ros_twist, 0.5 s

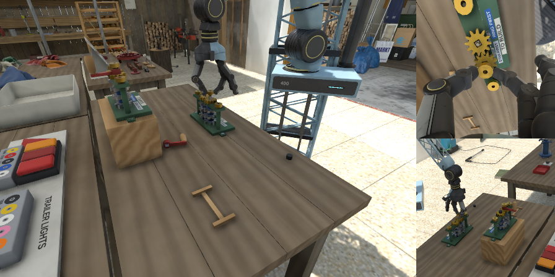R 408 -326 164, 0 0 -100, -48 88 0, 23, tips 0 -25 176, 30 95 176, 0 22 178, -30 95 176. Base. Camera 1179 -36 436, -79 -31 -52, -36 93 -2

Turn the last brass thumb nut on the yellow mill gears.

twist: {linear: {x: 0.000, y: 0.000, z: 0.001}, angular: {x: 0.00, y: 0.00, z: -1.20}}
gripper: {position: 0.028}
thumb: {thumb_x: 0.000, thumb_y: -0.024, thumb_z: 0.007}
index: {index_x: 0.000, index_y: 0.000, index_z: 0.000}
middle: {middle_x: 0.000, middle_y: 0.034, middle_z: 0.010}
ring: {ring_x: 0.000, ring_y: 0.000, ring_z: 0.000}
cmd_vel: {linear: {x: 0.000, y: 0.000}, angular: {z: 0.000}}
